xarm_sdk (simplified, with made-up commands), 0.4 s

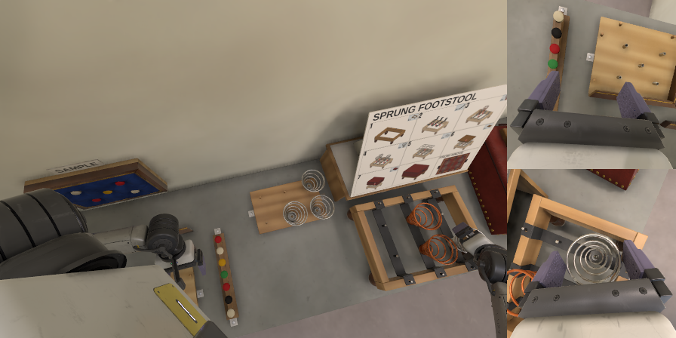R 655 -427 167, 61 -8 -79, -13 -99 0, 94. L 36 155 139, -33 -47 -82, -82 57 0, 94. Base. Camera 201 36 872, 26 23 -94, 66 -75 0
right.set_servo_cartesian([654.9, -427.1, 167.4, 179.8, -37.8, -7.2])
right.set_gripper_position(846)
left.set_servo_cartesian([36.3, 154.6, 139.1, -179.8, -34.9, -125.1])
left.set_gripper_position(850)
base.move(0.0, 0.0, 0.0)

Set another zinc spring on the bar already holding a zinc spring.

right.set_servo_cartesian([652.6, -422.5, 209.1, 179.9, -37.8, -7.7])
left.set_servo_cartesian([36.2, 154.7, 139.1, -179.8, -34.9, -125.1])
base.move(0.1, 0.0, 0.0)
